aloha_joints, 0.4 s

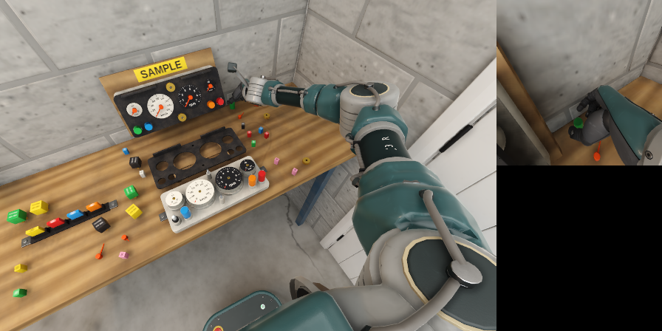R joints 73 42 -97 61 38 -26 118, 776 -278 52, 48 46 -75, 69 -72 0, 21, tips 15 22 124, 15 72 125, 6 44 75, -10 40 66, -21 39 60. Torso joints 737. Base. Camera 120 -35 597, 51 -24 -82, -43 -90 0
[1.278, 0.739, -1.687, 1.066, 0.655, -0.453, 2.059, 0.21, 0.015, 0.022, 0.124, 0.015, 0.072, 0.125, 0.006, 0.044, 0.075, -0.010, 0.040, 0.066, -0.021, 0.039, 0.060, 0.737, 0.000, 0.000, 0.000]

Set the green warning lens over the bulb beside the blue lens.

[1.232, 0.723, -1.657, 1.036, 0.589, -0.439, 2.101, 0.21, 0.016, 0.022, 0.124, 0.015, 0.071, 0.126, 0.006, 0.043, 0.074, -0.010, 0.040, 0.065, -0.021, 0.039, 0.059, 0.737, 0.000, 0.000, 0.000]
